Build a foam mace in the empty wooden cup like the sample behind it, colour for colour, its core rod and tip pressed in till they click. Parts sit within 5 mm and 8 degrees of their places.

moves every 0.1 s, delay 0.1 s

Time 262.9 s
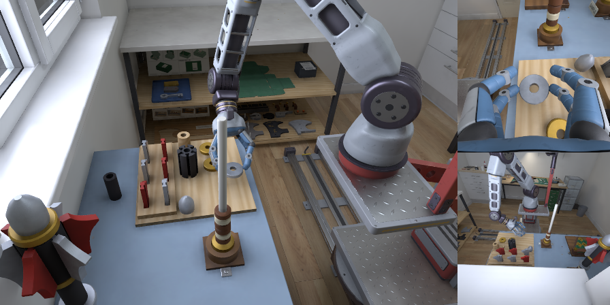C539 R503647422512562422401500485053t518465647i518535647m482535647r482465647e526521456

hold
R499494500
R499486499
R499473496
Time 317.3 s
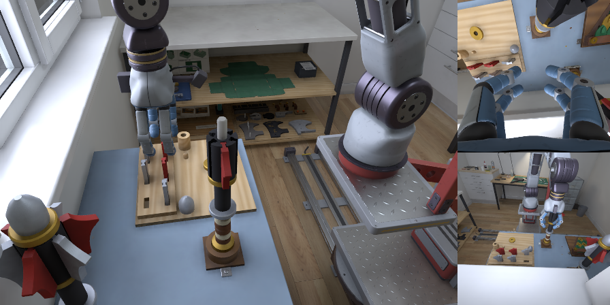C539 R467591376501600500499500400039t518472647i518527646m482527647r482473647e551498406

R490528529501534501500
R491528530501533500500
R491530530500533500500
R492530529500534500500
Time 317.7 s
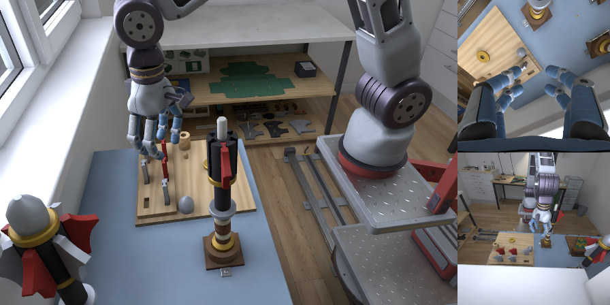C539 R463603389501600500452500412039t518472647i518527646m482527647r482473647e546500409

R493532529500534500500
R493532529501534500500
R494534528501534500500
R493537526501532501500
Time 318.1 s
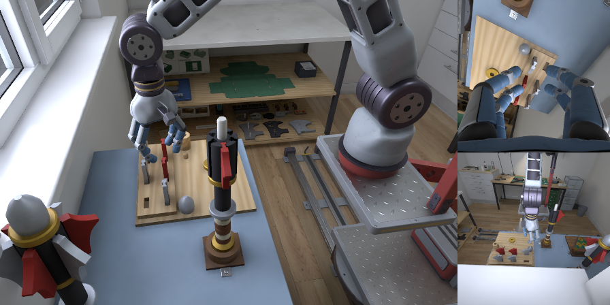C539 R460617401501600500416501446039t518472647i518527646m482527647r482473647e539504413

R495538522500528501500
R496536516500522500500
R497527509500513500500
R499518504501505500500
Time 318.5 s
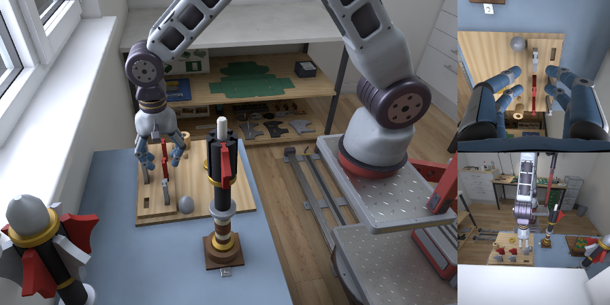C539 R458632409501600500402501480039t518472647i518527646m482527647r482473647e531509416

R500508501
R500503500500500500500
hold
hold
